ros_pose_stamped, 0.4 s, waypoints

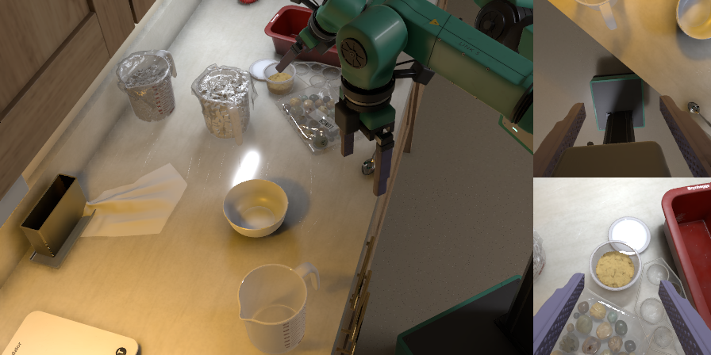R 313 -552 105, 19 -55 -82, -94 -33 0, 80. L 446 -67 278, 0 0 -100, 0 -100 0, 80. Camera 812 473 990, -24 -62 -75, -90 44 -7
right_pose: {position: {x: 0.3128, y: -0.5516, z: 0.1050}, orientation: {x: 0.777, y: -0.552, z: 0.246, w: 0.177}}
right_gripper: {position: 0.0800}
left_pose: {position: {x: 0.4458, y: -0.0672, z: 0.2780}, orientation: {x: -1.000, y: -0.001, z: 0.001, w: 0.001}}
left_gripper: {position: 0.0800}

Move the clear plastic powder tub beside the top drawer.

right_pose: {position: {x: 0.3244, y: -0.5722, z: 0.0877}, orientation: {x: 0.837, y: -0.416, z: 0.318, w: 0.157}}
left_pose: {position: {x: 0.4459, y: -0.0673, z: 0.2779}, orientation: {x: -1.000, y: -0.001, z: 0.001, w: 0.000}}
